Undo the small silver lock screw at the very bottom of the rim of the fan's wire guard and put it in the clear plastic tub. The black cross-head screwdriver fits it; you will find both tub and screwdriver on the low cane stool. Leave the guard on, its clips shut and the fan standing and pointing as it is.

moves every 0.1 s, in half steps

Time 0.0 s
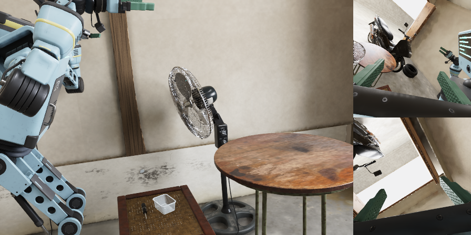C513 R480461506591507540464470588110e403515441 L388470677580507440447461424110e342542710

R500500500500500500460 L500500500500500500460
R504508505497498498460 L513502503496502499460
R509522512495498494460 L535506504490504497460
R517542521490496487460 L562510507484508495460
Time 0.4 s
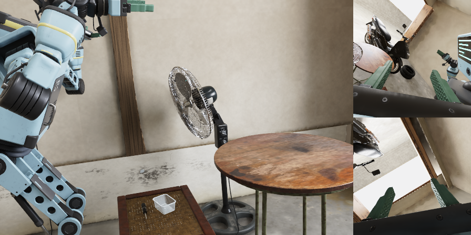C513 R481464508591505541462474589067e403518442 L393471678579503438445458428071e343544709

R522558527486492482460 L585516507478512496466
R524568531483490479470 L598522504476512495500
R523570533483492479500 L601530497480510497500
R519568535483492479500e485564526 L598534487484510498500e536532470
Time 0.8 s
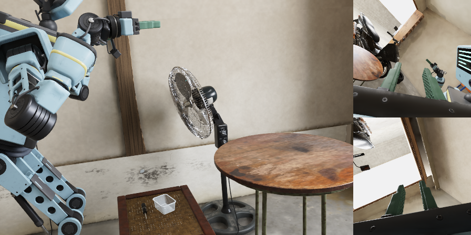C513 R486478514589497546454491588030e402533447 L413477678573491432438449440045e349552703

R515566537483490479500e478550519 L594540476490508500500e539528469
R511566539483490479500e469524501 L590544468494508501500
R505566539483492479500e464502488 L584548459499508502500
R500564540483492479500e470496487 L579550450500508503500
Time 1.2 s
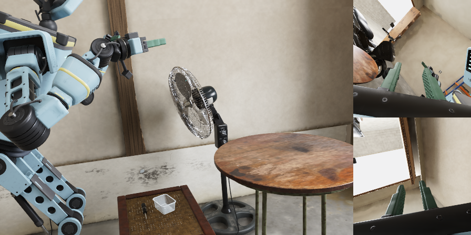C513 R488493523584490553448510585030e396539448 L432486670568489427434447447045e357557697

R494562541483490479500e477496490 L574552443505508504500
R493564542483490479500e482502494 L569556437509508505500
R491562541483492479500e489506501 L562558432512508504500
R491560541483492479500e494510505 L556560427515510504500
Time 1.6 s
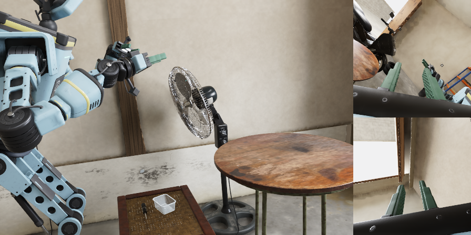C513 R486506532579485559446530579030e392540447 L446499656563496422432448448045e363560693

R491560541482490481500e497514508 L548562424518512503500
R491558538483490479500e499516512 L541564420520512503500
R491556538483490479500 L535566418522512501500
R489556537483490479500 L529570419524514501500
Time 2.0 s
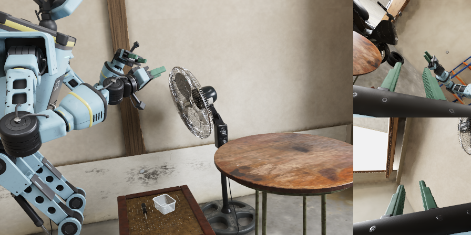C513 R484519541572482567447548570030e391544450 L455512638555508417428455448045e370561688

R489554537483492479500 L521574420527516501500
R489554537480492480500 L514576423530516500500e526502482
R489552537480492480500 L507578425532518502500e525502481
R489550534483490479500 L501578430533518500500e523500487
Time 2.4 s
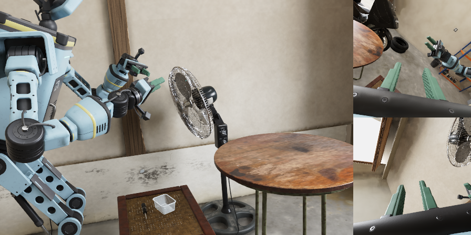C513 R482530549565481574452564559030e391550454 L457529621543527414421466449045e375561684

R486550535483490479500e495532526 L496578439533518500500e517498491
R483550535483492479500e490536530 L492578448533518500500e514498491
R482552537481492478500e487536533 L487576455531518499500
R482552534480490480500e488536531 L484576462531518499500
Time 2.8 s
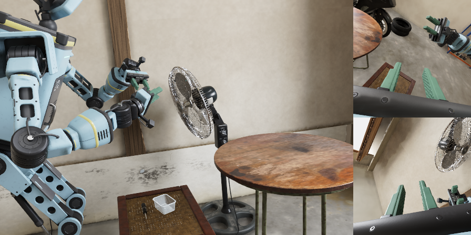C513 R478541556556481580459578547030e389557461 L455545610532547418414479454045e378561682

R480548533482490481500 L482574468531518499500
R480546533483492479500 L480574477533518500500
R478542531483492479500e488526531 L478572483533518500500
R480544530481490478500e487524530 L477570490531518499500
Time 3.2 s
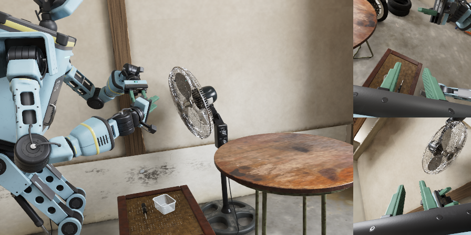C513 R474551563548484586469589534030e387564468 L450561605522565427408490463045e381560682

R478544529481490478500e487524533 L476570495531518499500
R478544529482492481500e484526533 L476570499533518500500
R478542529482492481500e483524535 L475568503533518500500
R481536525483492482500e489518527 L478558506528516499500
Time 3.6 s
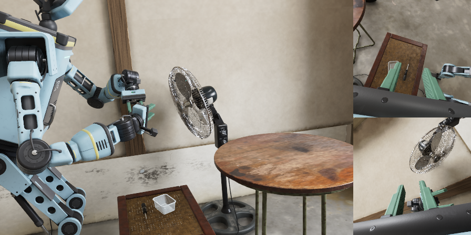C513 R469560569540489591482596519030e383570475 L445576604513580442403498475045e382560682

R485528519488494486500e495510516 L485544503521512499500
R490518510493496492500 L489528501513506500500
L496510499
hold
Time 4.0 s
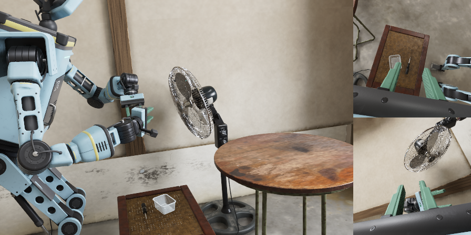C513 R467563571538491592486598515030e383571477 L443581605511585448402500479045e382560682

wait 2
R500502500 L500502500
R500510500e498510503 L500508500e503504502
R500518500e496520505 L498518499e505512506
R500524500e496528505 L497524500e507520508
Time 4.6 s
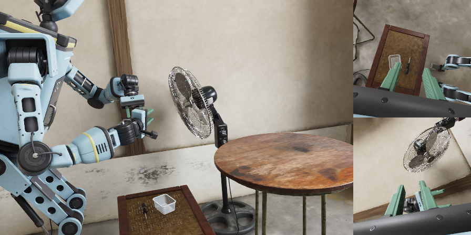C513 R467565571538492592486598515030e382573478 L443583605511585448402500479045e382561682

R500528500500500500500e498534503 L497528500500502500500e507526508
R499536502e498540503 L500534500e508534506
R500542500e496544505 L500540500e508540506
R500546500e495546506 L500546500e505542506
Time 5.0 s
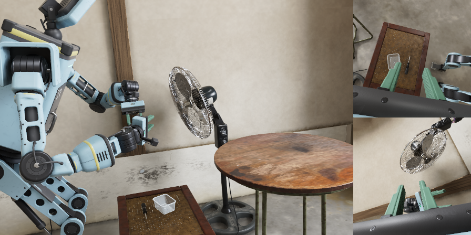C513 R467573571538492592486598514030e381581479 L442591605511585448402500479045e384568684

R500550500e493548510 L500552500e502544504
R500546500e494546508 L500548500e502542504
R500544500e496544505 L500544500e505540504
R500540500e498542503 L500540500e505540504
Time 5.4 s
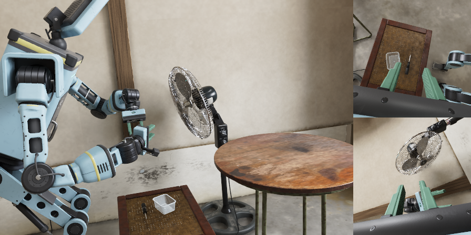C513 R467584571538492592486598515030e380591481 L442601605511585448402500479045e384577685

R500540500e498542503 L500540500e504542501
R500540500e499540502 L502540501e504540501
R501542498e498540503 L502542501e503540502
R503542500e498542506 L500544500e503540502
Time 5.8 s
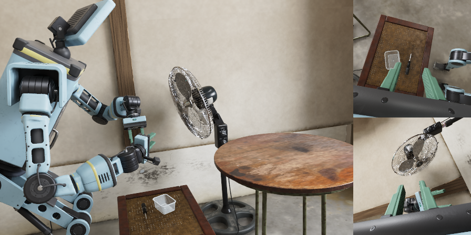C513 R467593571538492592486598515030e380600481 L442610605511585448402500479045e384586685

R502542501e499542504 L500542500e503540502
R499542502e498540503 L500542500e503540502
R500540500e498540503 L500540500e503540502
R500540500e499540502 L500540500e504540501
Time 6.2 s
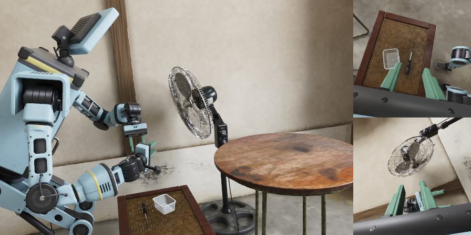C513 R467602571538492592486598515030e379609482 L442619604511585448402500479045e385595686

R500544500e499540502 L502544501e503542502
R500544500e499540502 L500544500e505542504
R500542500e499542502 L500542500499500502500e506542502
R501542498e498542503 L500542500e506544502
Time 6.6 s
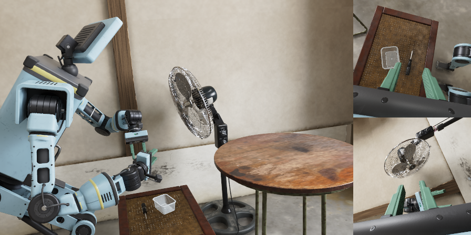C513 R467611571538492592486598515030e379618483 L443628605511585448402499479045e386604687

R501542498e499542502 L500542500e506544502
R502540501e500542500 L500540500e506544502
R502544501e499542502 L500544500e506546502
R500542500e499542502 L500544500e508546503
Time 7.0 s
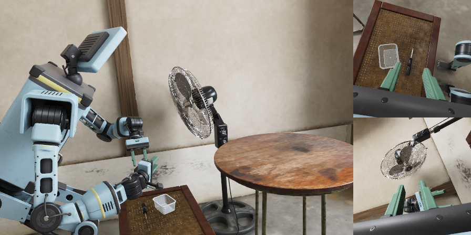C513 R468620571538492592486598515030e379627483 L443637605510585448402499479045e387614687

R500544500e499544502 L500544500e508546503
R500542500e500544500 L500540500e509546502
R500540500e500544500 L500542500e509548502
R500540500e500544500 L500542500e510548503
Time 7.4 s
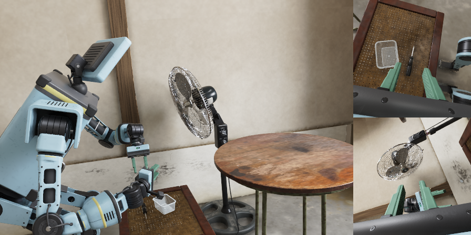C513 R467629571538492592486598515030e379636483 L443647605510585448402499479045e388624688

R500542500e501544498 L500542500e510548503
R500544500e500544500 L500542500e510548503
R500540500e500544500 L500542500e510548503
R500540500e500544500 L500542500e510548503
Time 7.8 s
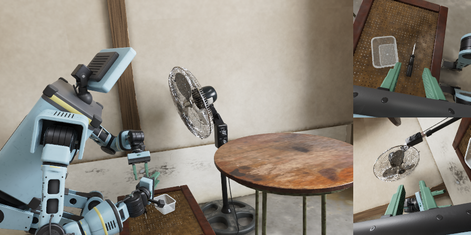C513 R467638571538492592486598515030e379646483 L443656605510585448402499479045e390634689

R502542501e500544500 L500542500e510548503
R500542500e499544502 L500540500e510548503
R500538500e500544500 L500538500e510548503
R500538500e500542500 L500538500e510546503
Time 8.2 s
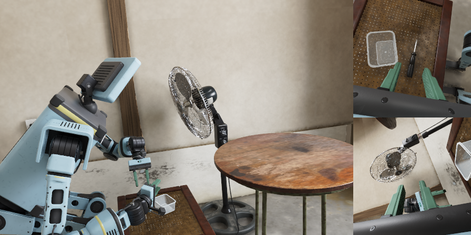C513 R467647571538492592486598515030e379656483 L443664605510585448402499479045e392645690

R500536500e500540500 L500538500501500498500e510544503
R500532500e500538500 L500532500e513542503
R500524500e500534500 L500524500e512536501
R500518500e499522502 L500518500e508524503
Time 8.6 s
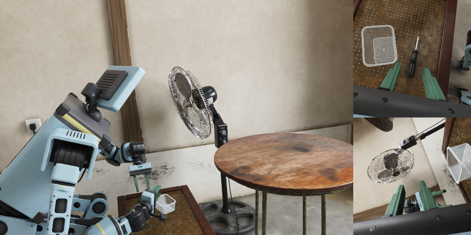C513 R468654571538492592486598515030e380664483 L443671605511585448402500479045e394654691

R500512500e498512503 L500512500e503510502
hold
R500502500
hold
hold
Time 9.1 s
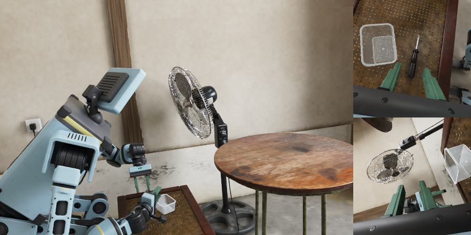C513 R467655571538492592486598515030e379665483 L443672605511585448402500479045e395655691

L497522498500500500491
L494542495500498500500
L492560494
L494568495500498500500
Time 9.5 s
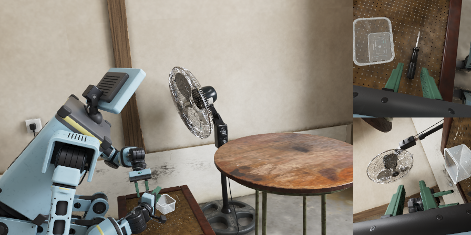C513 R467655571538492592486598515030e379665483 L442680604511585448402500478036e391657691

L494562498
L497548500
L500532500
L500520500
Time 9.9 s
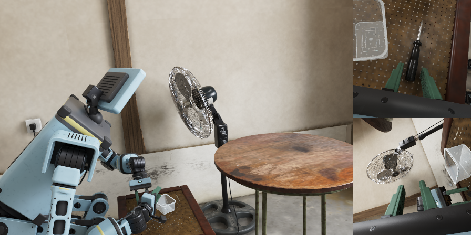C513 R467655571538492592486598515030e379665483 L441691603512585448402500478036e386659690

L500510500
hold
hold
L500500500500500500464
hold
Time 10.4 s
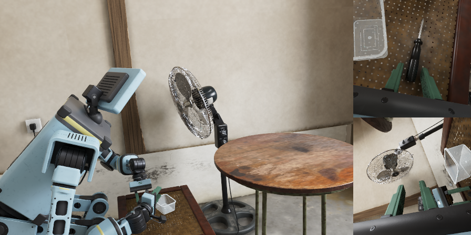C513 R467655571538492592486598515030e379665483 L441692603512585448402500478036e386659690

hold
hold
hold
hold
L500480500
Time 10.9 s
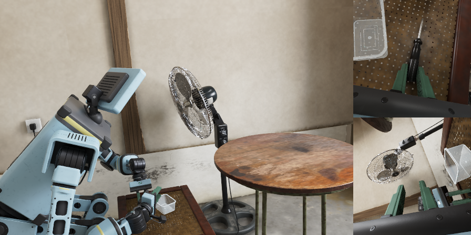C513 R467655571538492592486598515030e379665483 L441692603512585448402500478019e386659690

L500456500
R499500502 L503430502502498501500
R500500503 L508414503502494501500
L521410509503486502500
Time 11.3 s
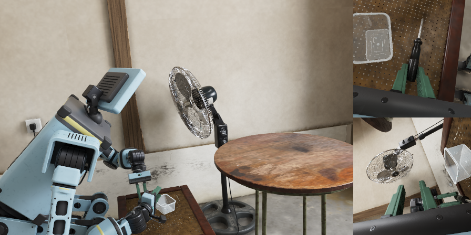C513 R467655571538492592486598515030e379665483 L442678604513585449403500476019e391657690

R502500504500500497500 L535418514508478503500
R506500512 L544432518511472506500
R509498524 L545444520511470506500
R517496543 L546450523511468506500e558472487
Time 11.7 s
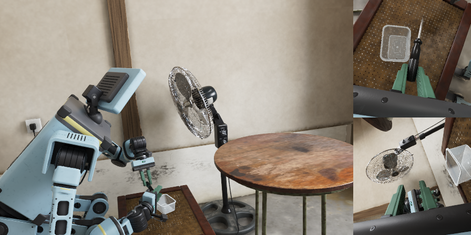C513 R469655574537491592487598515030e381666485 L450663608518589458409499458019e404653687

R523494558 L547450524509468505500e563452503
R527494566 L547448524509468505500e567434514
R526494565 L546450523511470506500e562426517
R523496553 L537458518508476503500e549432515
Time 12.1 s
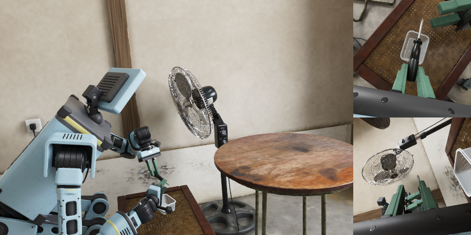C513 R474654588537491592487598515030e392670492 L460653613523593470422499438019e418640689

R516496538 L526470512505482504500e533448513
R508500519 L512486507502490501500e517472508
L503494502
R500500500 L500500500500500500500
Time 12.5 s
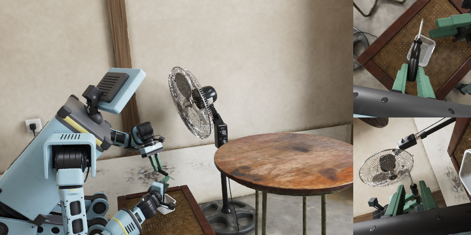C513 R476653593537491592487598515030e396672495 L464649614524594474427500431019e422633691

hold
hold
R506498515502502501492
R513496533500502503500
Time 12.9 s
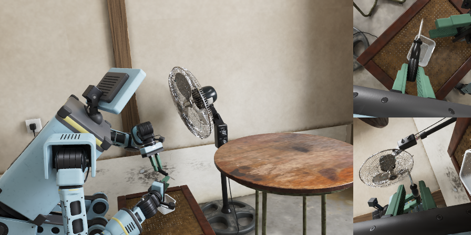C513 R477653594538491592487598515022e396672496 L464649614524594475427500431019e422633690

R517494541
R515494537
R507496523
hold
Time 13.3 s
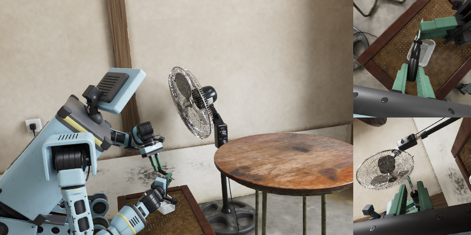C513 R480652601538492592486598515022e401673502 L464649614524594475427500432019e422633690

hold
R500500500500500500478
hold
hold
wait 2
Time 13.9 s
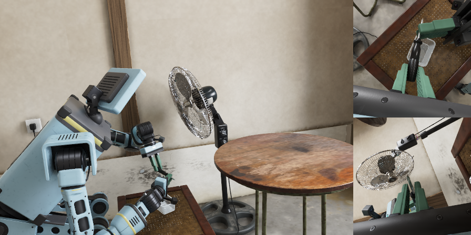C513 R480652601538492592486598515005e401673502 L464649614524594474427500431019e422633690

hold
hold
hold
L500500500500500500521
hold
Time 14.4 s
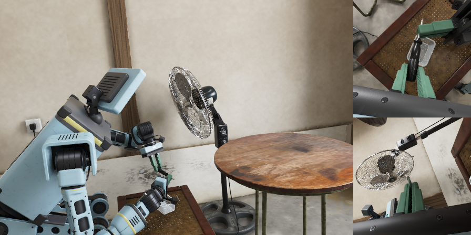C513 R480652601538492592486598515003e401673502 L464649614523594475427500431028e423633690

hold
hold
L501500498498502496500
L505502496496504489500
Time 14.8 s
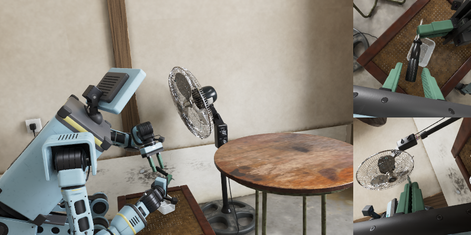C513 R480652601538492592486598515003e401673502 L464649614525593474426501432040e422633691

L508504493492506481500
L509504492488510473500
L512504491486512469500
L513504490486512466500
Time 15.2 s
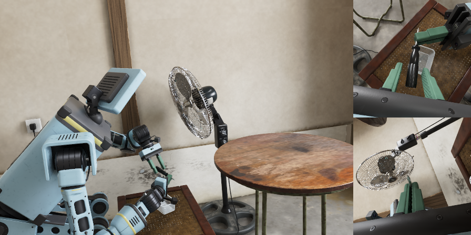C513 R480652601538492592486598515003e401673502 L466650612541584463423510437040e416637695

L511504489486512466500
L510502487486512466500
L511502489486512466500
L511502489486514466500
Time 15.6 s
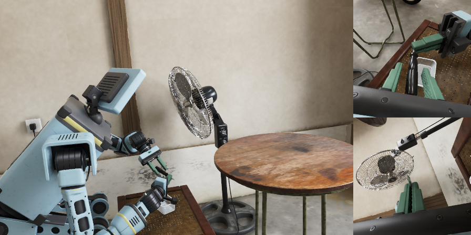C513 R480652601538492592486598515003e401673502 L469650610556567451422523442040e405642699

L509502489484514468500
L509502489484512468500
L509502489486512466500
L509502489486512466500
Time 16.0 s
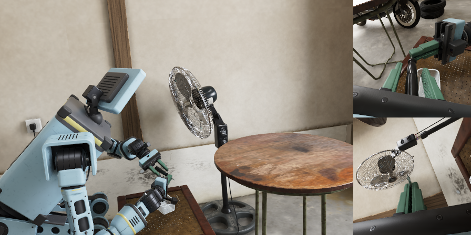C513 R480652601538492592486598515003e401673502 L471651607565546439424536446040e394646702

L507502490484512468500
L506500489484512468500
L506500492488512470500e470512497
L505500494490510477500e476516492
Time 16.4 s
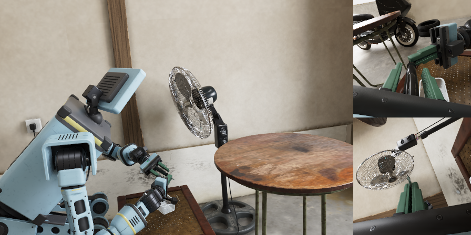C513 R480652601538492592486598515003e401673502 L472651606567524430429547448040e386649702

L504500495493506487500
L501500498496502495500
hold
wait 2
L501500498
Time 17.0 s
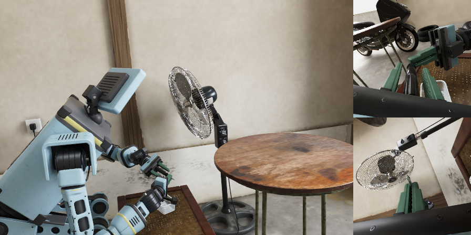C513 R480652601538492592486598515003e401673502 L473651605567520428430549448040e385650702

L502500497
L502502497
L502502497
L502500497
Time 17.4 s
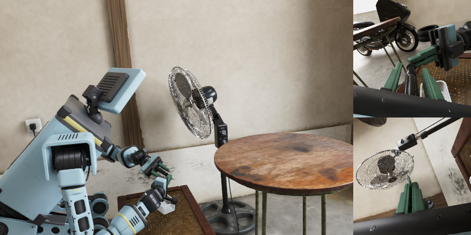C513 R480652601538492592486598515003e401673502 L473651605567520428430549448040e385651701

L504500495
hold
L502500497
L504500498
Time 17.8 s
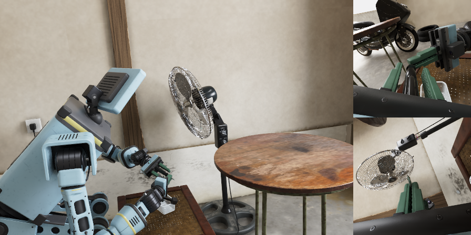C513 R480652601538492592486598515003e401673502 L474651604567520428430549448040e386651700

L505502496
hold
L502500497
L502500497
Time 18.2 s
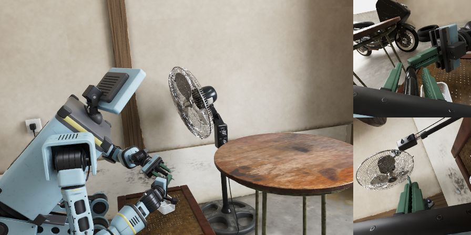C513 R480652601538492592486598515003e401673502 L474651603567520428430549448040e387651700

L504502495
L504502495
R499500502 L499500502
hold
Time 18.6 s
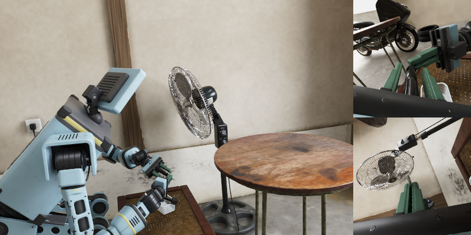C513 R480652601538492592486598515003e401673502 L475651603567520428430549448040e387652699

hold
hold
hold
hold
L502498501500500500488
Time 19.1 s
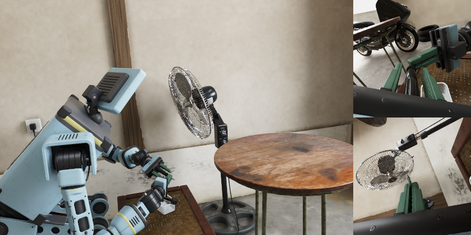C513 R480652601538492592486598515003e401673502 L475651603567520428430549448039e387652699

L502498501500500500460
hold
hold
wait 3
R500500500500500500529
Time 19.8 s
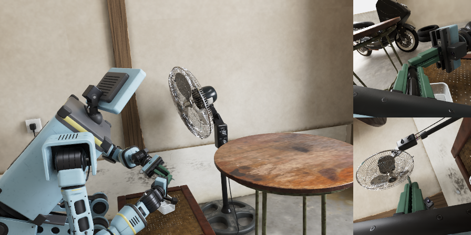C513 R480652601538492592486598515003e401673502 L475651603567520428430549448018e387651700

hold
hold
hold
hold
